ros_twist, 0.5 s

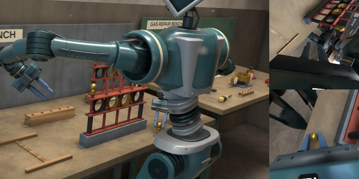R 230 -198 46, -29 50 -82, 86 50 0, 27. L 387 339 238, -52 -58 -62, -39 -49 78, 26. Base. Camera -728 1134 700, 62 -73 -29, -73 -67 12

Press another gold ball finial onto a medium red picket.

right_twist: {linear: {x: 0.046, y: -0.026, z: 0.220}, angular: {x: 0.00, y: 0.00, z: 0.00}}
right_gripper: {position: 0.000}
left_twist: {linear: {x: 0.000, y: 0.000, z: 0.000}, angular: {x: 0.00, y: 0.00, z: 0.00}}
left_gripper: {position: 0.026}
cmd_vel: {linear: {x: 0.000, y: 0.000}, angular: {z: 0.000}}
